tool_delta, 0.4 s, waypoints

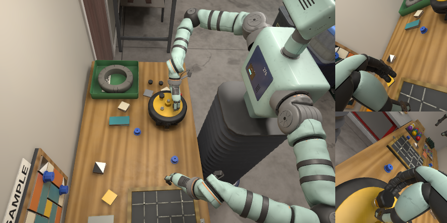R 118 893 648, 0 100 2, 7 2 -100, 31, tips 13 17 104, 20 61 105, 6 61 105. L 109 795 218, 0 100 0, 86 -1 -51, 47, tips 13 -9 105, 20 -69 106, 6 -69 105. Base. Camera 1898, 7 83 56, 100 -9 0

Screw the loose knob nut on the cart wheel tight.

R501502498498500399499t500500500i500500500m500499500 L500500500500500500501t500500500i500500500m500501500 B500500500
